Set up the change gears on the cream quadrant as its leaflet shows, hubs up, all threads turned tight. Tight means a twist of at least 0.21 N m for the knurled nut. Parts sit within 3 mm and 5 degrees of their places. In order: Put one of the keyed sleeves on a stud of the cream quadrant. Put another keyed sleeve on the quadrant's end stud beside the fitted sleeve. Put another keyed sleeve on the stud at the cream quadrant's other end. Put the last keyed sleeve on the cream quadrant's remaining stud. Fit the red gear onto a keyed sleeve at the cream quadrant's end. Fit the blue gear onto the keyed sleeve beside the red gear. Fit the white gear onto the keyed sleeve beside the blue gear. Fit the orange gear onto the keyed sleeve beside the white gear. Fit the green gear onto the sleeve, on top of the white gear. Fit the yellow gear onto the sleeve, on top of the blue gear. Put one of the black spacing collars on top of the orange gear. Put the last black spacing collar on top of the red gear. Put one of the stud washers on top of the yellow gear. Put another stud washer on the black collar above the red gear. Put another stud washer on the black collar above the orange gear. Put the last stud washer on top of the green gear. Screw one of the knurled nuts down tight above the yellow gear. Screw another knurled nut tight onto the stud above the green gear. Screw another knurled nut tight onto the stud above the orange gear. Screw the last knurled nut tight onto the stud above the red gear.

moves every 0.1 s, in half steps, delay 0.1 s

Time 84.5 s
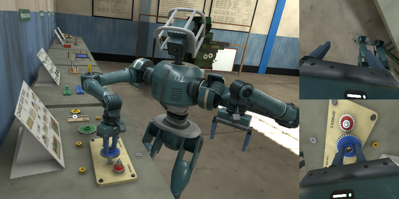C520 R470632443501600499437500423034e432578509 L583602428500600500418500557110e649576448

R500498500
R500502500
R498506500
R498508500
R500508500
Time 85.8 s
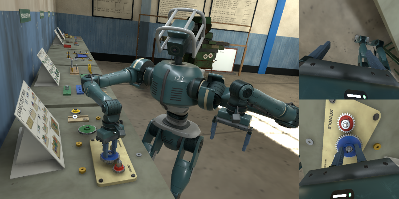C520 R470637443501600499437500423034e432581510 L583602428500600500418500557110e649576448

R500506500
R500508500
R500508500
R500508500
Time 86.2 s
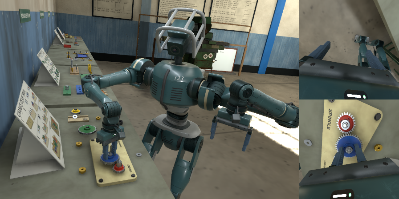C520 R470640443501600499437500423034e432582510 L583602428500600500418500557110e649576448

R500506500
R500506500
R500508500
R500508500500498502500
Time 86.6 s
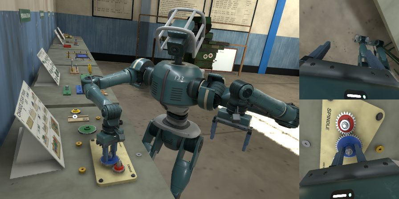C520 R470642443501600499437500423034e432583510 L583602428500600500418500557110e649576448

hold
R500500500500500500500
hold
hold
